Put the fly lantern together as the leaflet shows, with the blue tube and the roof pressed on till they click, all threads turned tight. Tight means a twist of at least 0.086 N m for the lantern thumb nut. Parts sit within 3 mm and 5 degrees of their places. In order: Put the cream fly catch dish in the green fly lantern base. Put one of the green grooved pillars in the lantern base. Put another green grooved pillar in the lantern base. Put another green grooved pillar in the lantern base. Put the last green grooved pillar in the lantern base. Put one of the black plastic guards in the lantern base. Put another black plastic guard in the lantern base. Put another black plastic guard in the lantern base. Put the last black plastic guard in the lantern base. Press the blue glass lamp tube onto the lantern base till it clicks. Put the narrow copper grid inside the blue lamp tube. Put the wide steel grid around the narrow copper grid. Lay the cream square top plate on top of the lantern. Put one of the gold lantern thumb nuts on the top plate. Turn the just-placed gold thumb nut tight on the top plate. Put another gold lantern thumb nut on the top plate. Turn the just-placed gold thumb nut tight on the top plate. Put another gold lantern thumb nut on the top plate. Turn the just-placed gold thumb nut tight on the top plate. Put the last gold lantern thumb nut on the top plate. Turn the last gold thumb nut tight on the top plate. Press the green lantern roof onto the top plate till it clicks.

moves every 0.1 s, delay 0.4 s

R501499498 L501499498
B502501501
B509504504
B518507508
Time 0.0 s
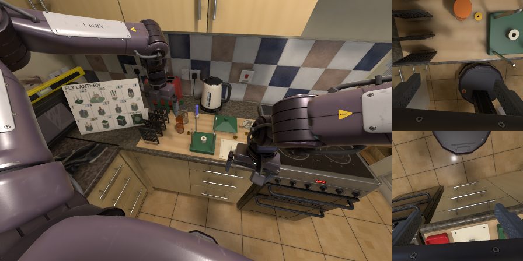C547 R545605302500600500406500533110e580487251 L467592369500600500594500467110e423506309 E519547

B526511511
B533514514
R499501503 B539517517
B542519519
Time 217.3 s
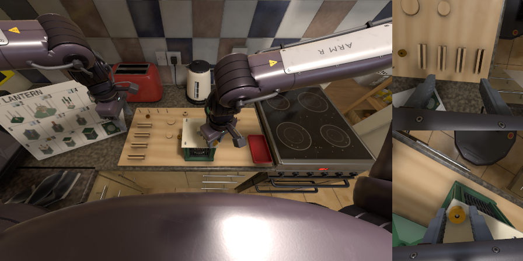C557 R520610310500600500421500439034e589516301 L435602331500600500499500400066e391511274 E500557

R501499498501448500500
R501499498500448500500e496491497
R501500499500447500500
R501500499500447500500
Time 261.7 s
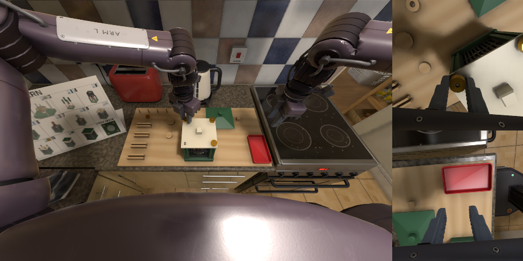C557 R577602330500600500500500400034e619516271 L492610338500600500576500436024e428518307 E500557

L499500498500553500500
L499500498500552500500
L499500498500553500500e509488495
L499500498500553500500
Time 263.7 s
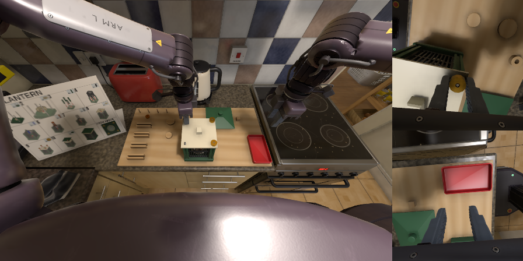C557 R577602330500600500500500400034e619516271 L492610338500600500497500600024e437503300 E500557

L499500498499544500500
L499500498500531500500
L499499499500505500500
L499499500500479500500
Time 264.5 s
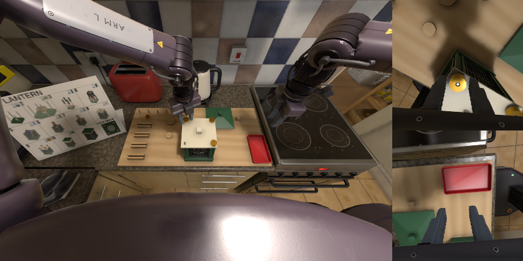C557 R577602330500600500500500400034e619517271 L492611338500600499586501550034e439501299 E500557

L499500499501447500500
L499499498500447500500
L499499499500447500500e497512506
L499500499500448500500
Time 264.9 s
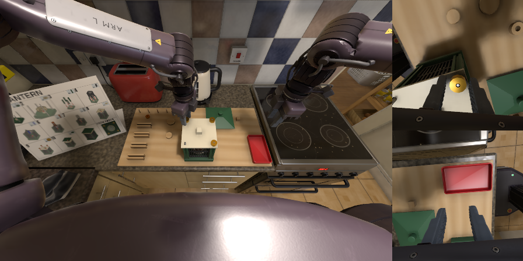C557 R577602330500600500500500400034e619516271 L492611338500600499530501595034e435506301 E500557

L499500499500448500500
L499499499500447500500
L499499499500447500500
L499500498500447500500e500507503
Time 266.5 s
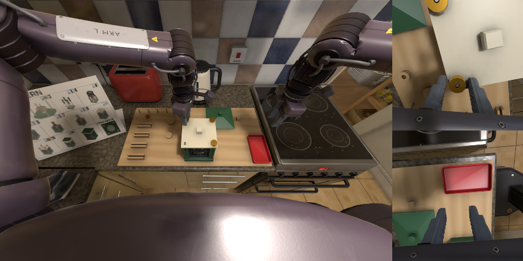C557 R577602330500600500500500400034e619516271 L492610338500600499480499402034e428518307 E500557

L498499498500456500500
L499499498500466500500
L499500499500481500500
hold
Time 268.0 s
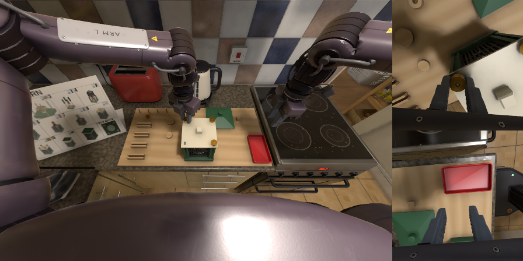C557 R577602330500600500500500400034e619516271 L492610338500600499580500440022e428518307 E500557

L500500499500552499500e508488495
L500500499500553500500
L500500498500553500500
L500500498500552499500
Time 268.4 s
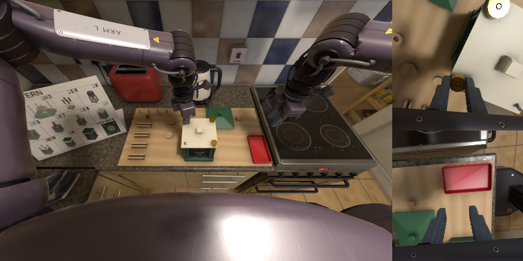C557 R577602330500600500500500400034e619516271 L492611338500600500523500403022e431514305 E500557

L500500498500552499500e510488494
L500500498500553500500
L499500498500553500500e507494497
L499500497500552500500
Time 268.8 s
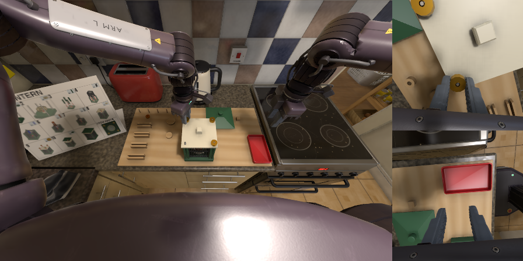C557 R577602330500600500500500400034e619516271 L492610338499600500446500416022e434508303 E500557

L499500497499552500500e502501501
L499500497499552500500e500503502
L499500497499552500500e501503502
L499500497499553500500e499504503
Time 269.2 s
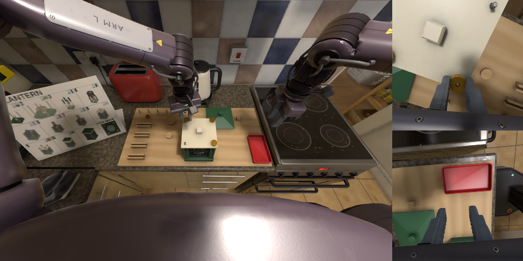C557 R577602330500600500500500400034e619516271 L492611338500600500402500480022e437503300 E500557

L498500498499553500500
L498500498499552500500e502501501
L498500498499552500500e498505503
L498500498499551500500
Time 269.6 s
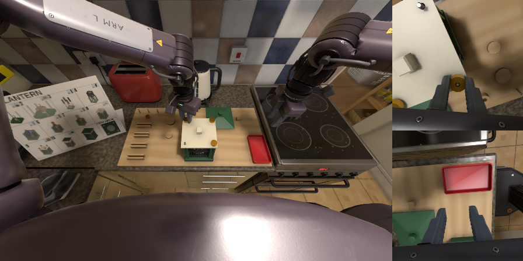C557 R577602330500600500500500400034e619516271 L492610338500600500418500557022e437503300 E500557

L498500498500544499500e504498500
L498500498500535499500e499504503
L498499499500521500500
L499499498500509500500
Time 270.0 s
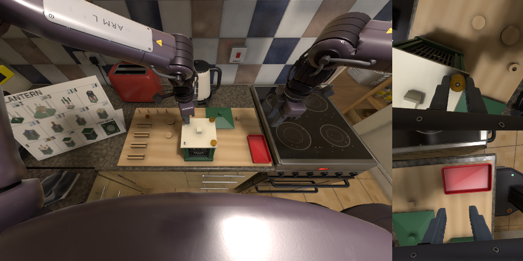C557 R577602330500600500500500400034e619516271 L492610338499600500483500599022e436503300 E500557

hold
hold
L499499498500514500500
L499499498500528500500e504499501
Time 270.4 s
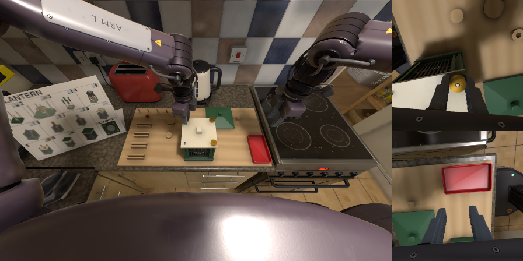C557 R577602330500600500500500400034e619516271 L492610338500600500531500595023e436503300 E500557

L499499498500540500500e502502502
L499500498500547500500
L498500499500542500500
L498499499500531500511
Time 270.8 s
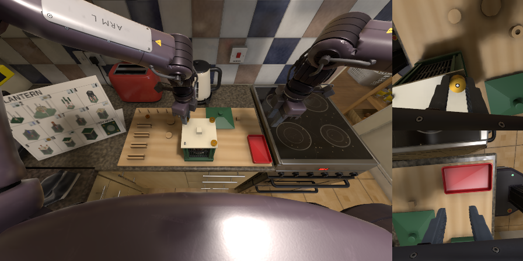C557 R577602330500600500500500400034e619516271 L492610338500600500540500592023e437502299 E500557

L499499498499519500500
hold
hold
hold
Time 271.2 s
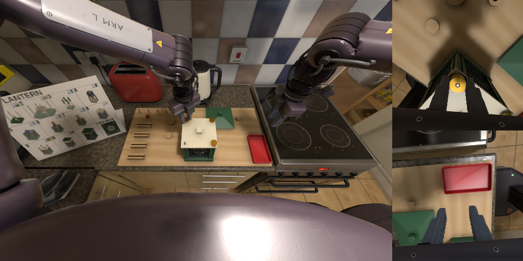C557 R577602330500600500500500400034e619516271 L492610338500600500585500552023e438501299 E500557

hold
L499495499501500500504
L498489500501498500500
L494484502500491500500
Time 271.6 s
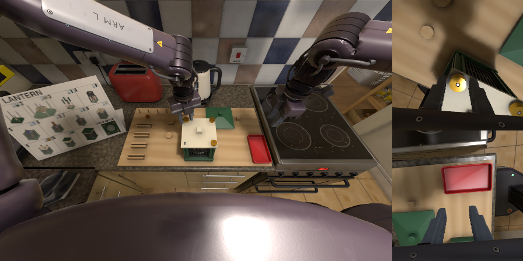C557 R577602330500600500500500400034e619516271 L492610338500600499593501537033e439500298 E500557

L487483506500483500500
L477493512500474500500
L468506517500467500500e478517509
L464515520500463500500e470532517
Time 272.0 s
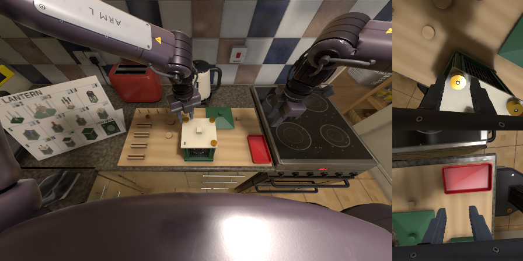C557 R577602330500600500500500400034e619516271 L492607338500600500592501540037e439499297 E500557

L464519520500461500500e469538517
L464520519500461500500e474535513
L465520519500461500500
L465520518501461500500
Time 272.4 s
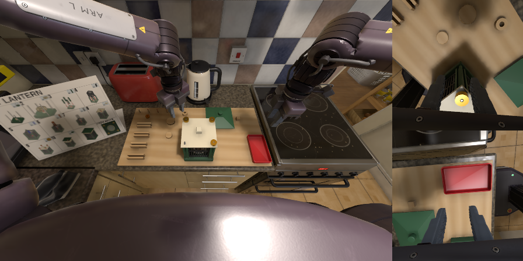C557 R577602330500600500500500400034e619516271 L481606345500600500567501575037e431501298 E500557

L465521518501462501500
L466521519500462501500
L466521520500461500500
L465521520501461500500
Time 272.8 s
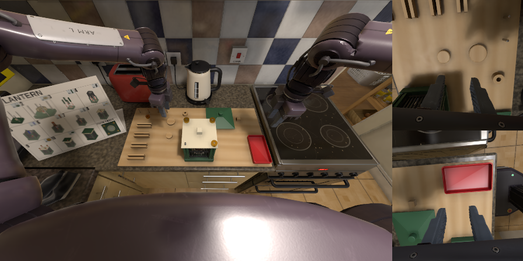C557 R577602330500600500500500400034e619517271 L466616354500600499512501599037e419516302 E500557

L465521519501461500500
L466521518500461500500
L467521518500462501500
L472520516501467501500
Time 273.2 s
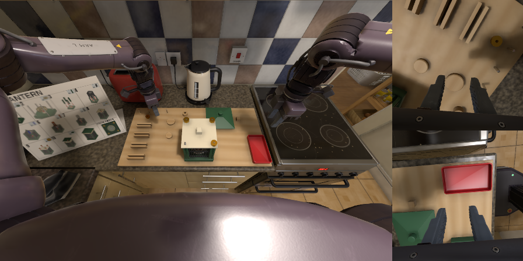C557 R577602330500600500500500400034e619517271 L451626363500600499454501589037e414526304 E500557

L479518512501473500500
L487515506501482500500
L494511501501492500500
L499505499500498500500
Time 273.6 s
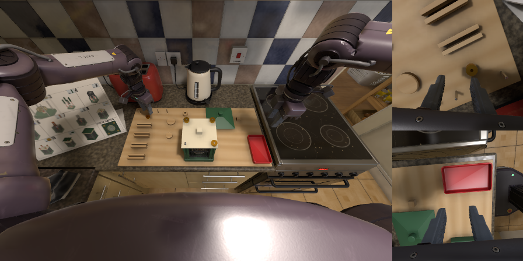C557 R577602330500600500500500400034e620517271 L436636372500600499412500548037e413536306 E500557

hold
hold
hold
hold
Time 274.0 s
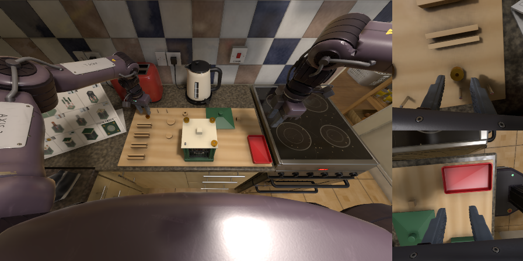C557 R577602330500600500500500400034e620517271 L431642375500600499404500526037e414542307 E500557

hold
L499505499501500500500
L500510499
L500516499
L500519499
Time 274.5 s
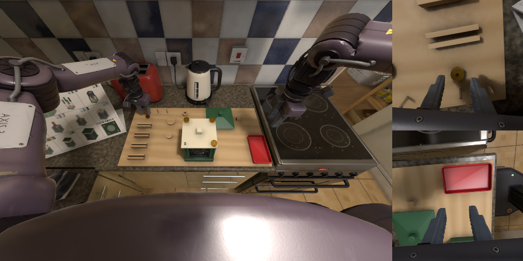C557 R577602330500600500500500400034e619517271 L431642375500600499404500527037e414543308 E500557

L499516499
L500509499
L500504498
hold
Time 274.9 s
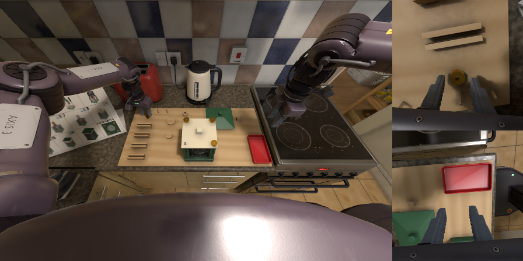C557 R577602330500600500500500400034e619517271 L431647375500600500404500527037e415545308 E500557

hold
L500499498500500500482
hold
hold
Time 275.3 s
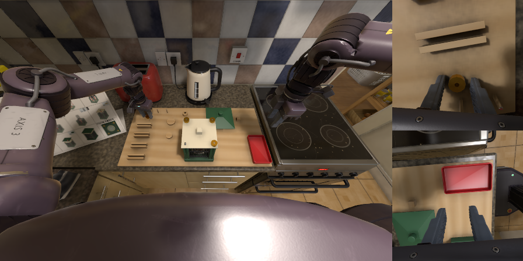C557 R577602330500600500500500400034e619517271 L431652375500600500404500527037e416548309 E500557

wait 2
L499499499501500500495
hold
L500499498500500500500
L500499498
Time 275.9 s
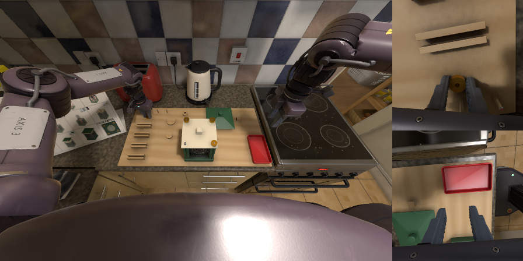C557 R577602330500600500500500400034e619517271 L431652375500600500404500527023e416548309 E500557

hold
hold
hold
hold
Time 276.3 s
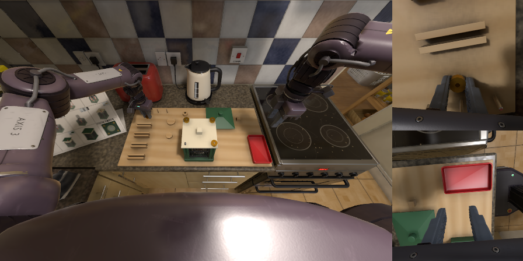C557 R577602330500600500500500400034e620517271 L431652375500600500404500527022e416548309 E500557

hold
L500499498
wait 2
L500493498500499500500
L502486496500496500500
L508480489500487500500
L515475481500476500500
L523472473500468500500e484488491
L529473467500464500500e486490491
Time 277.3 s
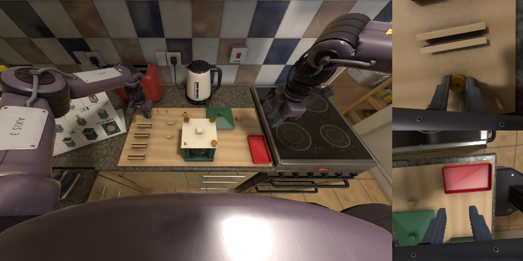C557 R577602330500600500500500400034e619517271 L431651375500600500403500526022e416548308 E500557

L532473466500462500500e490491493
L532474466499461499500e496482495
L532475465499461499500e501477497
L532476464499461500500e504477498
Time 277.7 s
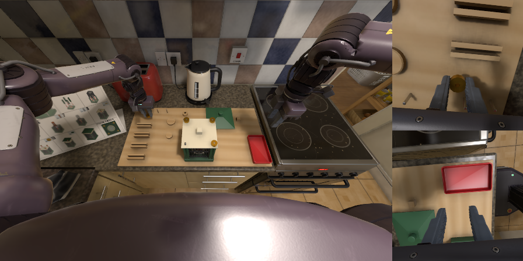C557 R577602330500600500500500400034e620517271 L438640368500600501400500493022e409543305 E500557

L532475465499461500500e507478499
L531475465499460500500e508478499
L532475465500460500500e510476499
L532475464500461499500e512477499
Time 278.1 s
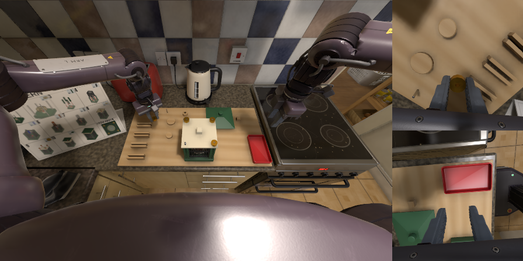C557 R577602330500600500500500400034e619516271 L452629353500600501421500439022e405535301 E500557

L532476464499461499500e515477499
L532475465499461499500e518478500
L532475466499460500500e520477500
L531476466500461500500e521476498
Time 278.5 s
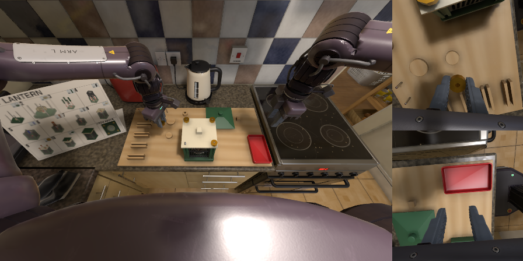C557 R577602330500600500500500400034e619516271 L466618338499600501469501405022e407524300 E500557

L527478469500465500500e520479497
L523481473499471499500e515488499
L516487481499479499500e510495502
L509492489500487499500
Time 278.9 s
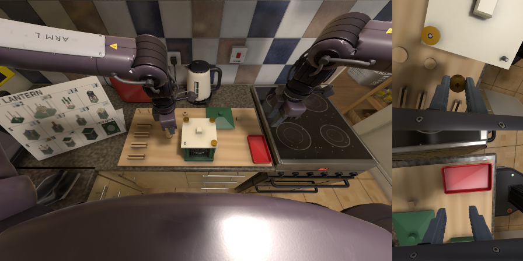C557 R577602330500600500500500400034e619516271 L481607323500600500528501404022e414514299 E500557

L504496494500494499500
L500499498500498500500
hold
L499499499
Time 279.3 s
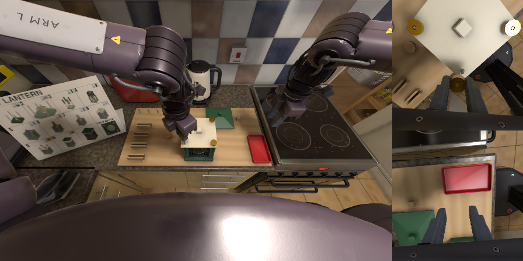C557 R577602330500600500500500400034e619516272 L491599312499600500566501425022e421507299 E500557

L499500498
L499507498
L498514499
L498517499
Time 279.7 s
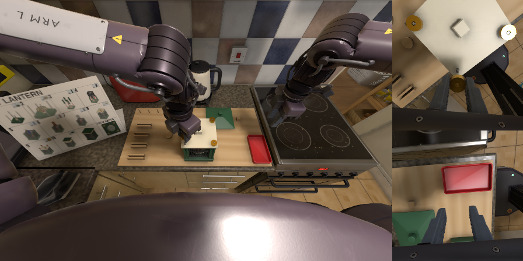C557 R577602330500600500500500400034e619516271 L492598310500600500570500429022e422507299 E500557

L499516499
L499509499500500499500
L499502499
hold
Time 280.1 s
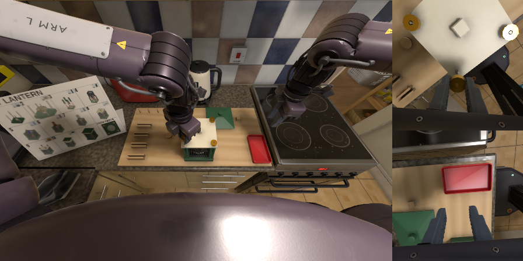C557 R577602330500600500500500400034e619516271 L492602310499600500570501429022e422509300 E500557

hold
hold
hold
L499500500
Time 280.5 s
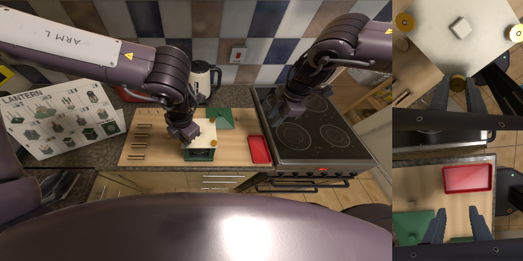C557 R577602330500600500500500400034e619516271 L492606310500600500570500429022e422511302 E500557

L498500500
hold
hold
hold
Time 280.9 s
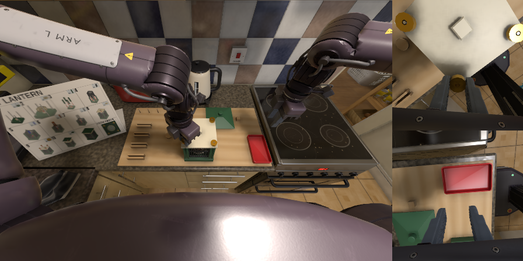C557 R577602330500600500500500400034e619516271 L492606311500600500570500429022e422511302 E500557

L499501498
L499503498
L499504498
L499504499
L499505499
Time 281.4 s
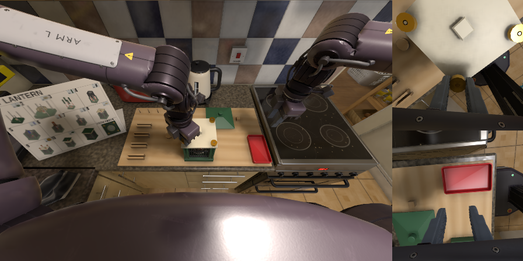C557 R577602330500600500500500400034e619516271 L492606311500600500570500429022e422512302 E500557

L499505499
L499504499
L499504499
L499503499
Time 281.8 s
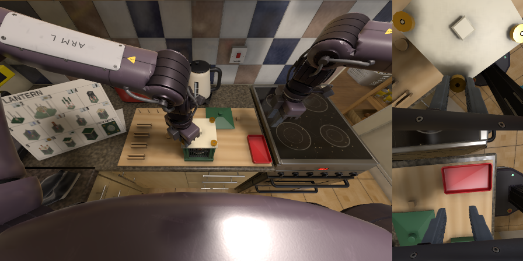C557 R577602330500600500500500400034e619516271 L492608311500600500570500429022e422512302 E500557

L499499499
hold
hold
hold
